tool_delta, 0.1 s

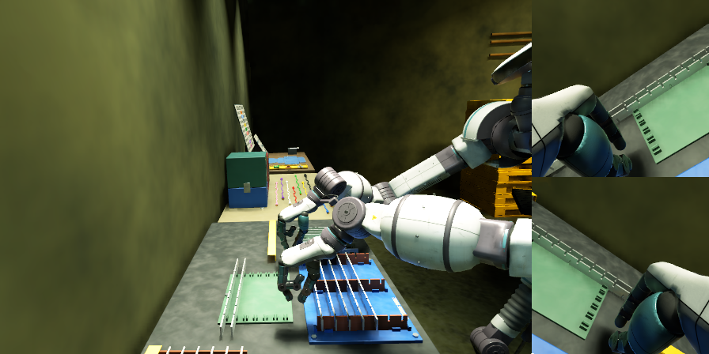R 67 468 1107, -11 99 1, -99 -11 3, 0, tips 21 43 153, 24 73 155, 9 55 92. L 57 468 783, -11 99 0, 99 11 -4, 1, tips 21 -43 153, 24 -74 154, 9 -54 92. Base. Camera 558, -1 20 98, 100 4 0

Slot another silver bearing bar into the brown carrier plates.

R499554506498500500499t500501499i500500500m500500501 L500447506501500500501t500500500i500500500m500499501 B500500500
